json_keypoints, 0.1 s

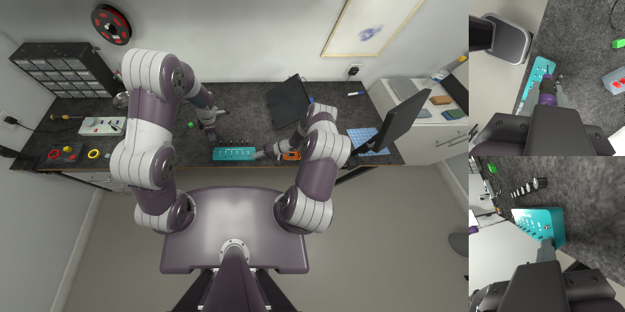R 395 -119 46, -1 81 -59, 2 -59 -81, 0. L 425 109 217, 0 0 -100, 97 23 0, 30. Base. Head 0 64. Camera 1 0 856, 44 0 -90, 0 -100 0
{"right": {"points": [396.0, -216.3, 117.4, 394.5, -113.5, 54.6, 394.8, -125.3, 38.4]}, "left": {"points": [424.6, 109.8, 336.5, 449.1, 115.1, 216.6, 400.4, 103.8, 216.5]}, "base": [0.0, 0.0, 0.000], "head": [0.000, 1.119]}

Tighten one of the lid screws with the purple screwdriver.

{"right": {"points": [396.0, -214.2, 112.4, 394.8, -112.5, 47.8, 395.1, -124.6, 31.9]}, "left": {"points": [430.3, 110.0, 325.9, 440.7, 112.0, 206.0, 420.7, 107.4, 205.9]}, "base": [-0.1, -0.1, 0.000]}
